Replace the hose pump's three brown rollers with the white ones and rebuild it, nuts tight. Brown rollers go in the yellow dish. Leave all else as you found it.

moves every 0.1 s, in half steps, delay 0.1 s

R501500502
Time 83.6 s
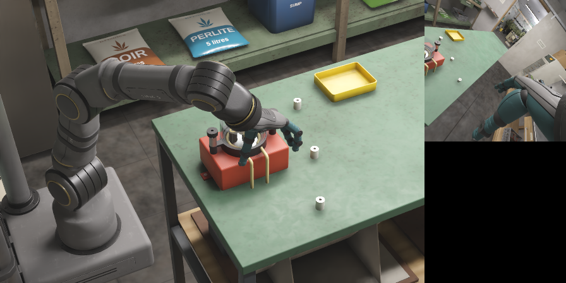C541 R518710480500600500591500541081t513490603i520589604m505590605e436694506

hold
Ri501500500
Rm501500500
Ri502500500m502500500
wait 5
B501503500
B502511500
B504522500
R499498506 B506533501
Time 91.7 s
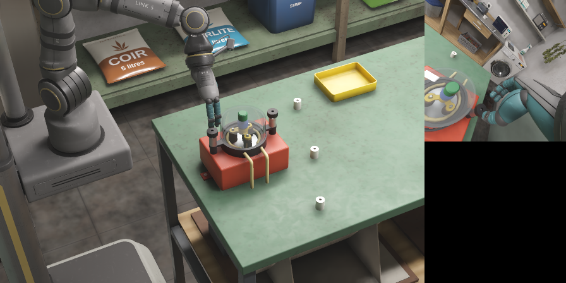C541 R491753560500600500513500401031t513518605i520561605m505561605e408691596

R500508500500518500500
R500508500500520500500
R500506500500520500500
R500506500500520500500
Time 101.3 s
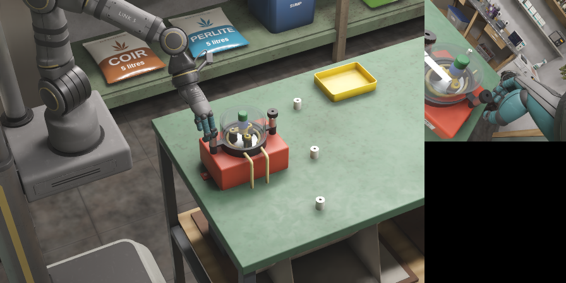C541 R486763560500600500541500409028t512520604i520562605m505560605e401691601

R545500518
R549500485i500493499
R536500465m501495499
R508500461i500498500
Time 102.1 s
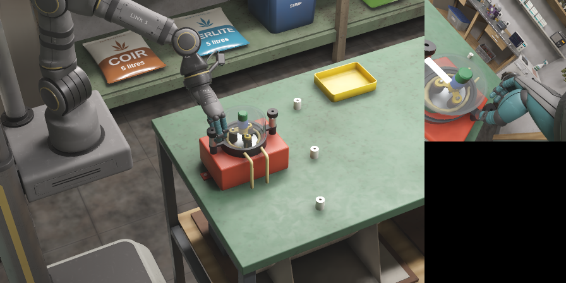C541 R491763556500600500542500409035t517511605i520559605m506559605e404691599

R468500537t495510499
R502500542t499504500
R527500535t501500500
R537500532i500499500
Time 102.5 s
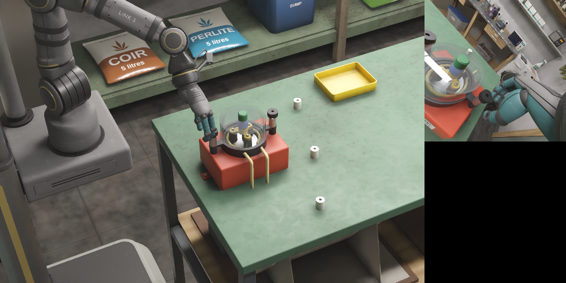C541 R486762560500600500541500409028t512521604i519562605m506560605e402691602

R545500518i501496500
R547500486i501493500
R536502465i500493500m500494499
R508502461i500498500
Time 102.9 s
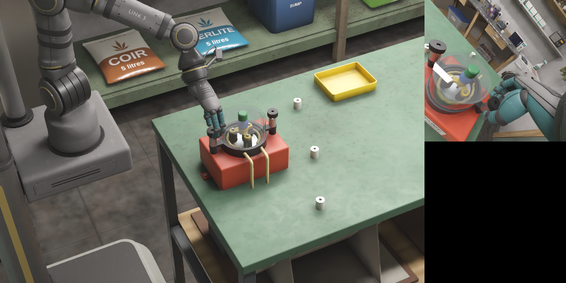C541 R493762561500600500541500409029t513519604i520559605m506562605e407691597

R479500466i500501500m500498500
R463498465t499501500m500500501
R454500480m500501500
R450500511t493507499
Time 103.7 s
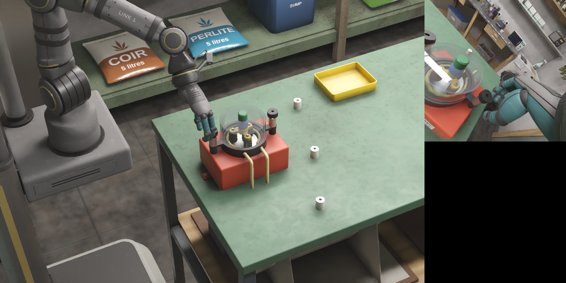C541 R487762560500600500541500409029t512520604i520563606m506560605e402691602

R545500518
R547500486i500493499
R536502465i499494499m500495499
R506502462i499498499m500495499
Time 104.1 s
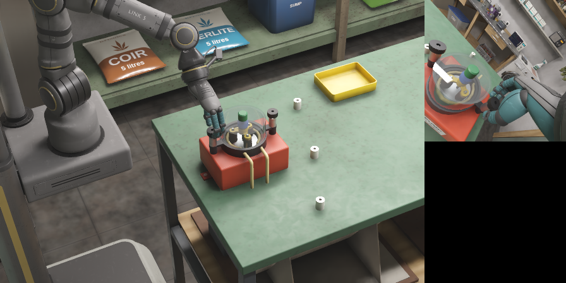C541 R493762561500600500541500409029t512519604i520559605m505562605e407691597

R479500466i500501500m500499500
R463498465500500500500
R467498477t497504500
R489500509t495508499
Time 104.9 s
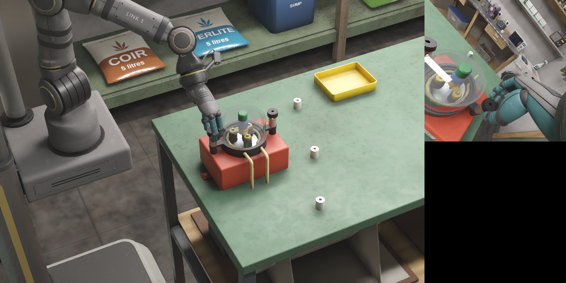C541 R490762559500600500541500409026t510521604i520559605m505560605e405691599

hold
Rt502501500
Rt502500500
hold
Rt502499500
Rt502499501
R503500500t501498501
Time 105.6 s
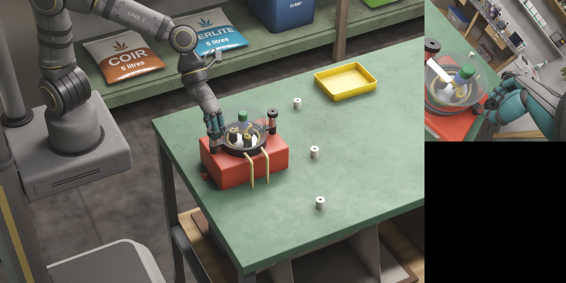C541 R491762560500600500541500409027t513520604i520559605m505560605e405691599

hold
Rt499499500
R502500499
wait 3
R497500500
R477500503
R458500505
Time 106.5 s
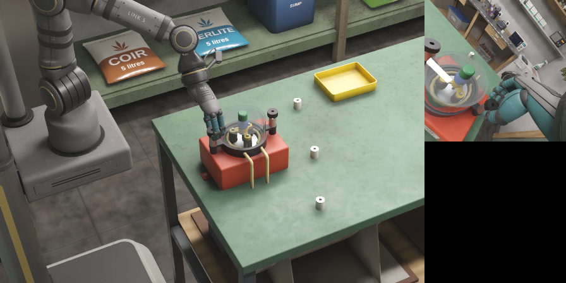C541 R490762560500600500541500409028t513519605i520559605m505560605e404691600

R473500508
R505500514
R530500522i499496500
R538500526i499494500
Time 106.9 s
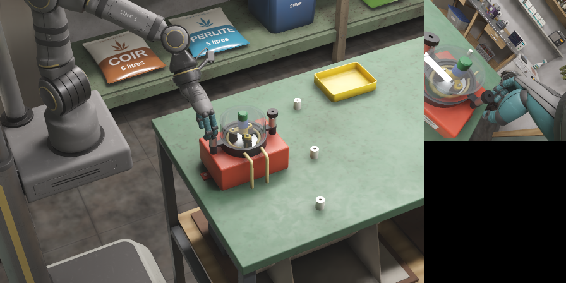C541 R487762561500600500541500409030t513519605i520564606m505560605e402691601

R545500503
R546500472i500492499
R523500462i500496499m501495499
R492500463i500501500
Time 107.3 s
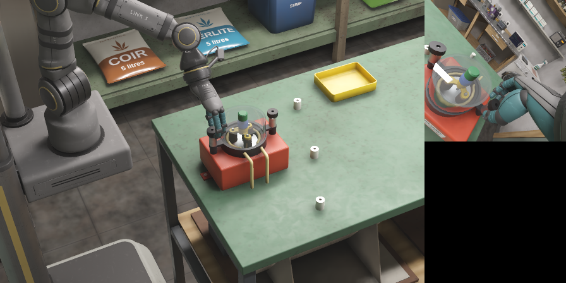C541 R494762560500600500541500409027t513520604i520557605m505561605e408691597

R467500467m500499500
R458500469
R452500494t494505499
R457500526t493510499e462502545
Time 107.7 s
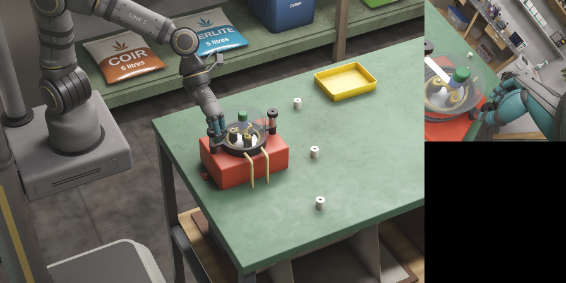C541 R490762556500600500541500409035t516512605i520559605m506559605e404691600

R485500542
R515500539t500502500
R535500531t502499500
R540500529
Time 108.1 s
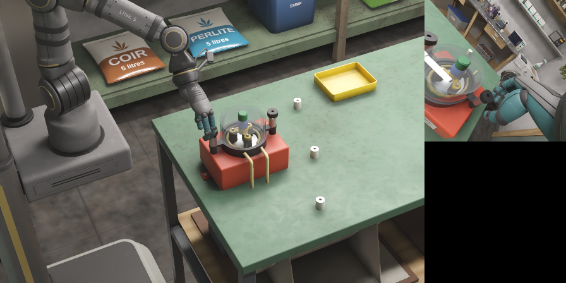C541 R488762561500600500541500409029t512520604i519564606m505559605e402691602

R546502504t501499500i501495499
R548502473i500494499
R523502462
R492500463i499500500
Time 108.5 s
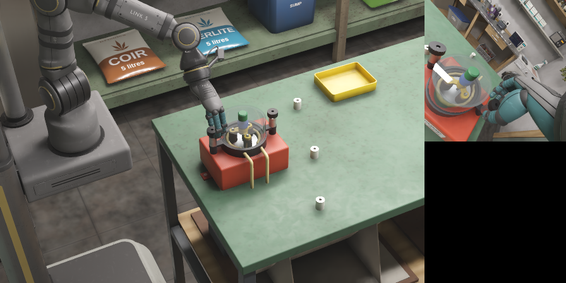C541 R494762560500600500541500409028t513519604i520559605m505560605e408691597

R467500467i500501500
R457500468
R452500494t494505499
R455500527t493510499
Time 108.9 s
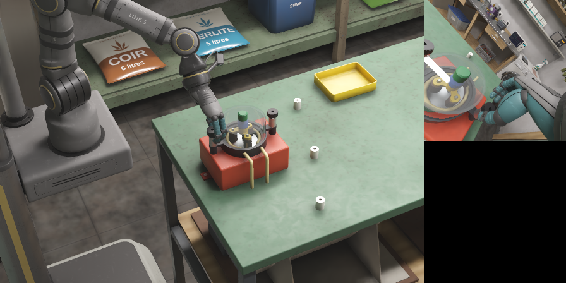C541 R490762556500600500541500409036t516511605i520559605m505559605e404691600

R485500542
R515500539t500502500
R535500531t501499500
R542500528
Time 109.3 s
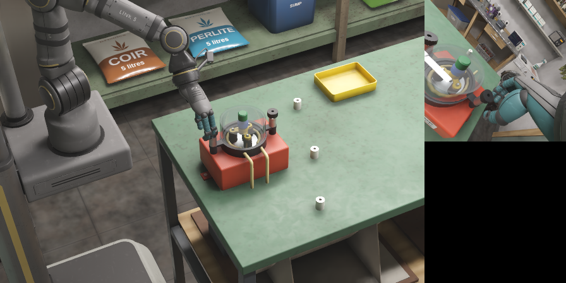C541 R488762561500600500541500409029t512520604i520564606m505559605e402691602

R546500504i500495500
R546500472i500494499
R523502462i500497500
R492502463i500499500
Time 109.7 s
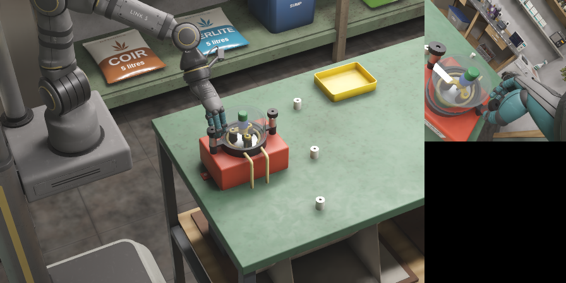C541 R494762560500600500541500409028t512519604i520559605m505560605e408691597

R467500467i500501500
R457500468t498503500
R452500494t495506500
R455500527t494510499
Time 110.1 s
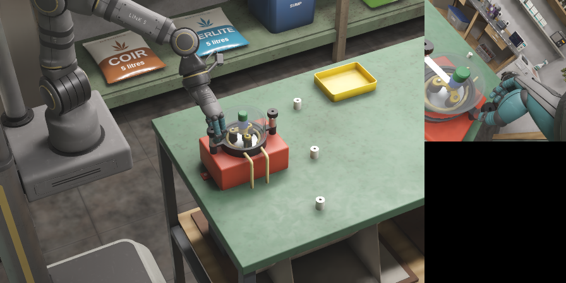C541 R489762555500600500541500409033t514514605i520559605m505559605e404691600

R486500544t497508499
R515500539t500502499
R535500531t501499500
R540500529
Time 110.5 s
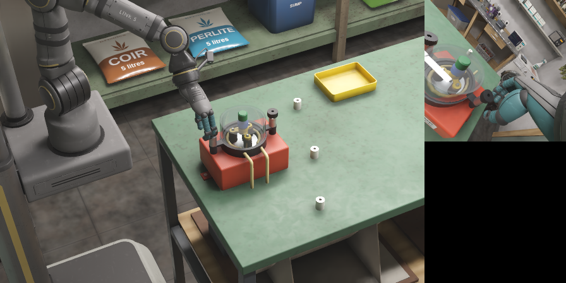C541 R488762561500600500541500409029t512520604i520564606m505559605e402691602

R546502504i500495500
R546502472i500494499
R523502462i500497500
R491500462
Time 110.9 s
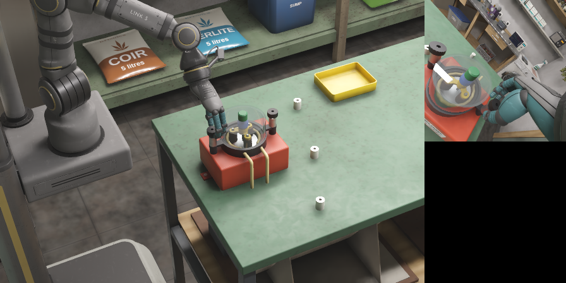C541 R494762560500600500541500409028t512519604i520559605m505560605e408691597

R467498467i500501500
R457500468
R452500494t494506499
R457500526t494510499e462502549
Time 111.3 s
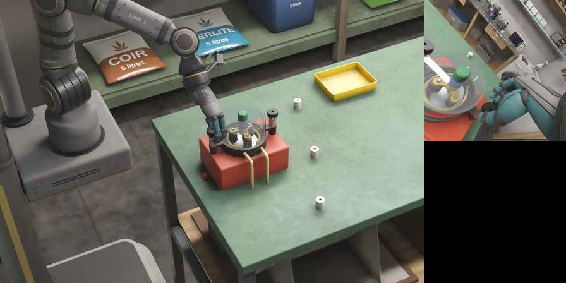C541 R490762556500600500541500409035t515512605i520559605m505559605e404691600

R486500544
R515500539t500501500
R535502531t501499500
R539502528i500497500
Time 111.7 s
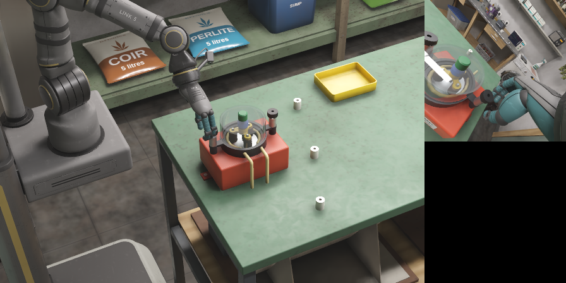C541 R488762561500600500541500409029t512520604i520564606m505559605e403691603

R544500501t501499500i500495500
R544500471i500494499
R522502460i500497500
R491500462i499500500
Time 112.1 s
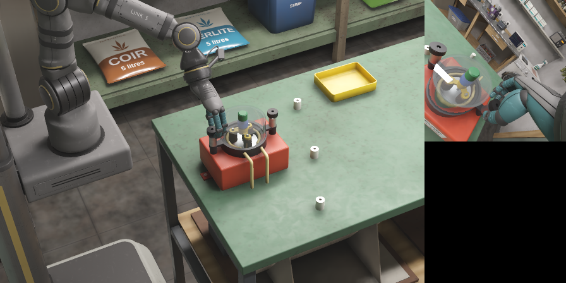C541 R494762560500600500541500409028t512519604i520559605m505560605e408691597

R467500467i500501500
R461500469
R479502493t496507499
R502504526t498510499
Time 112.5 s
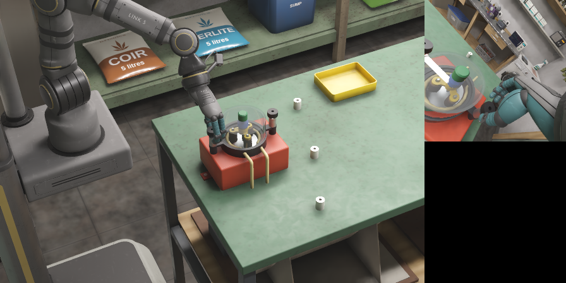C541 R490762555500600500541500409034t512513605i520559605m505559605e405691600

R513504536t500508499
R511504527
Rt502504500
R502500503
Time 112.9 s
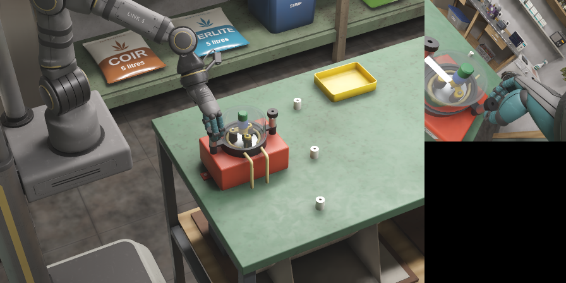C541 R491763560500600500541500409025t511522604i520559605m505559605e405691600

hold
Rt501500500i500498500m500497500
Rt501498500i500496500m500495500
Ri500496500m500495500
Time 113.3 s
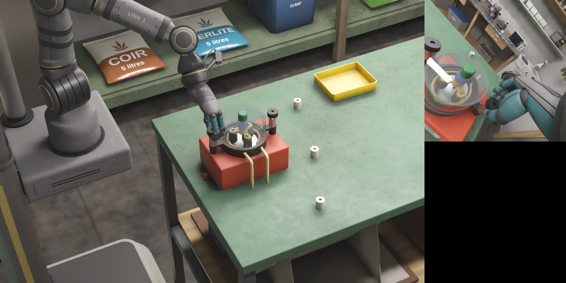C541 R491763560500600500541500409023t513522604i520558605m505557605e405691600

Ri500496500m500495500
Ri500496500m500500499
Ri500495500m500501499
Rt500501500i499500500m500498499
Rt500505499i499498499m500495499
Rt500507499i499497499m500494499
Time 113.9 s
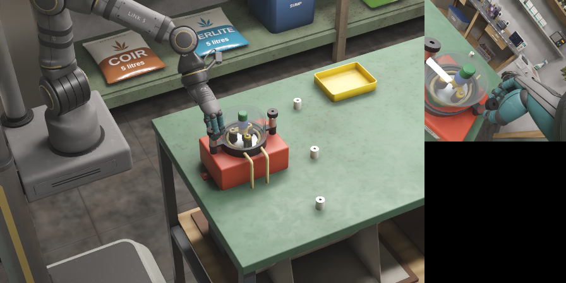C541 R491763560500600500541500409020t513522604i520554605m505555605e405691600

Rt500505499i500497499m500496499
Rt500505499m500495499
hold
Rt500505499i499497499
R501498502500494500500
R501496502500488500500
R501494502500482500500
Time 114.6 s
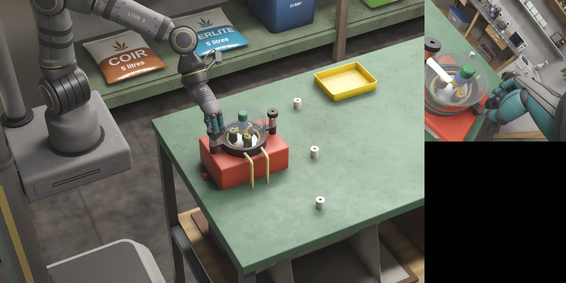C541 R491763560500600500544500410019t513522604i520554605m506554606e405691600

R501492502500480500500
R501492502500484500500
hold
hold
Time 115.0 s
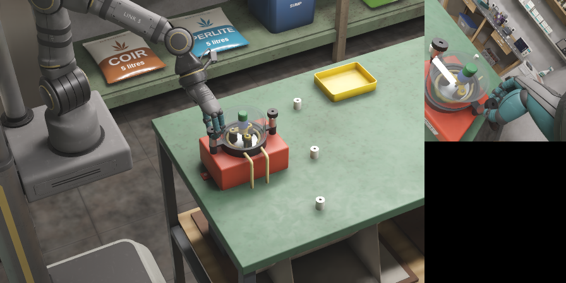C541 R491762560500600500552500414019t513522604i520554605m506554606e403691602

Rt500504499
Ri500498500
hold
R501488502t500504499m500496498
